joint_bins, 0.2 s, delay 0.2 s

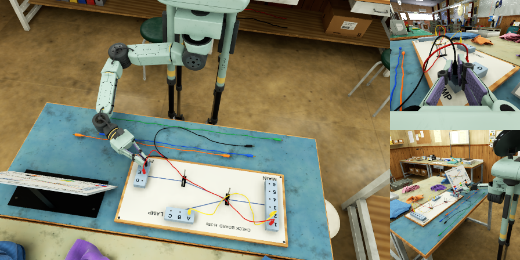R joints 93 82 -100 100 -10 49 -96, 731 -135 870, 54 84 -10, 84 -54 0, 10. Torso joints 592. Base. Camera 1247 90 1860, -58 -3 -82, -14 99 5

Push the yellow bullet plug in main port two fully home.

128 128 128 128 128 128 128 54 128 128 128 128
